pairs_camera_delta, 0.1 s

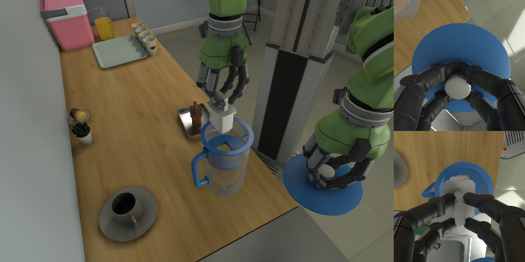R 57 -79 531, 4 69 72, 88 -37 31, 8, tips 19 -11 146, 18 12 146, -18 13 146, -18 -11 146. L 236 81 432, 4 70 71, 98 12 -17, 0, tips 19 3 146, 18 -6 146, -18 -5 147, -18 5 146. Base. Camera 657, -5 -70 -71

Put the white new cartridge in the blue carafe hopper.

R: position x=+16 y=+6 z=-7 rotation rx=-0.3 ry=+1.7 rz=+1.2 grip=-8 thumb thumb_x=+0 thumb_y=+18 thumb_z=-9 index index_x=+0 index_y=-27 index_z=-14 middle middle_x=+0 middle_y=-28 middle_z=-15 ring ring_x=+0 ring_y=+27 ring_z=-15 | L: position x=+0 y=-1 z=+0 thumb thumb_x=+0 thumb_y=-21 thumb_z=-13 index index_x=+0 index_y=+31 index_z=-20 middle middle_x=+0 middle_y=+32 middle_z=-21 ring ring_x=+0 ring_y=-32 ring_z=-21 | base forward=+0 left=+0 turn_left=+0.0
